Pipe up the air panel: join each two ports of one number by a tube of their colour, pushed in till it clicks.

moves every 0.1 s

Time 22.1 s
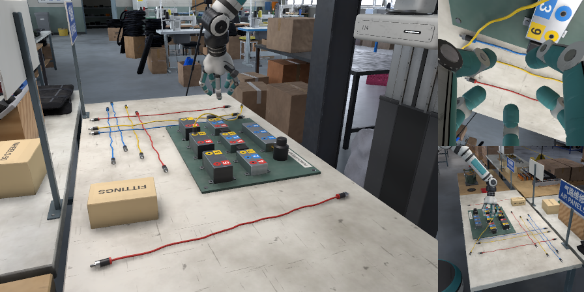C523 R499570551506592539405494529056t500464647i534489647m521529647r479529647l466489646e566439532

R513500531503470486500
R514500531504470486500
R514501531504470485500
R514502531503471485500
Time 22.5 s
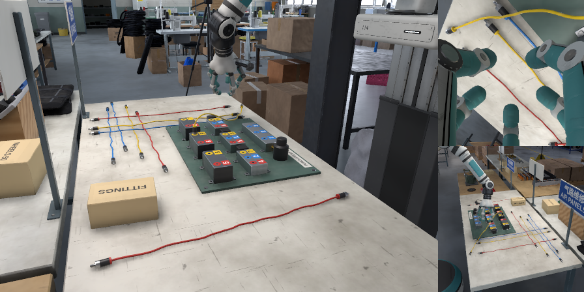C523 R504570565506588547403515483056t500464647i534489647m521529647r479529647l466489646e567437536

R514505531503471484500
R514507532504471483500
R514509532504472483500
R515511532503472483500
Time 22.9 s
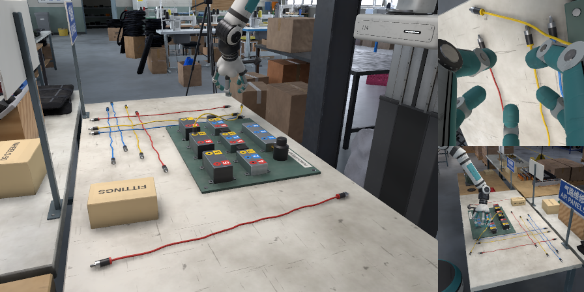C523 R510574580506584554426540446056t500464647i534489647m521529647r479529647l466489646e566439542

R516513534503472482500
R516517536504473481500
R516520538504474481500
R517521540503475481500
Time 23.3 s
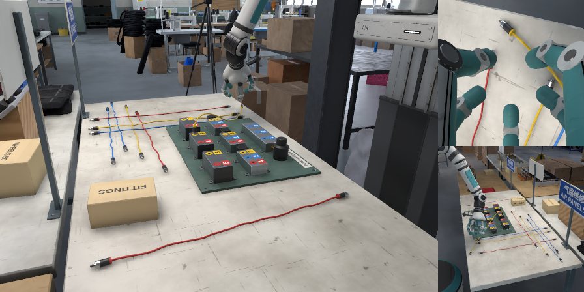C523 R516582597506579561468559426056t500464647i534489647m521529647r479529647l466489646e564444549

R517520536502479484500
R514515528502485489500
R508509517502491494500
R504503507
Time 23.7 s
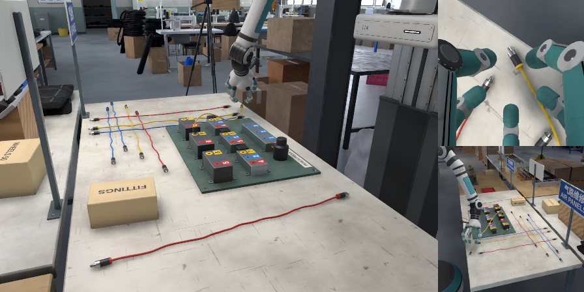C523 R521588608506577564493564424056t500464647i534489647m521529647r479529647l466489646e563450557

hold
R501499499500500500500
hold
hold
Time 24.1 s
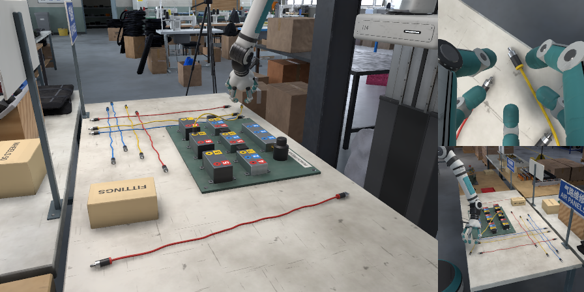C523 R521588608506577564493564424056t500464647i534489647m521529647r479529647l466489646e563450557

R502510508500501500500t500504500i497501500m498497500r502497500l503501500
R503521516t500507500i493502500m496494500r504494500l506502500
R503523515t500505500i490503500m494492500r506491500l509503500
R502519509t500505500i495501500m497496500r503495500l504501500
